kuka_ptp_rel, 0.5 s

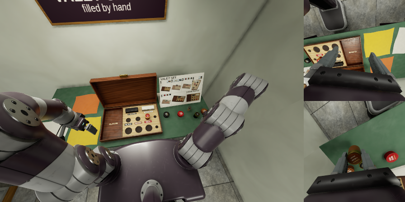R joints 53 43 19 104 1 13 -39, 282 -480 907, 1 -1 -100, 26 97 -1, 41. L joints 35 -10 19 132 0 39 -55, 250 320 1125, 1 1 -100, 34 94 1, 94. Torso joints 805. Base. Head -8 55. Camera 13 -12 1670, 57 -8 -82, -14 -99 0

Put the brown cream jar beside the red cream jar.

R: PTP_REL {A1 -9.29, A2 -8.86, A3 2.30, A4 9.57, A5 0.78, A6 -2.99, A7 6.71}
R: GRIP(36.1)
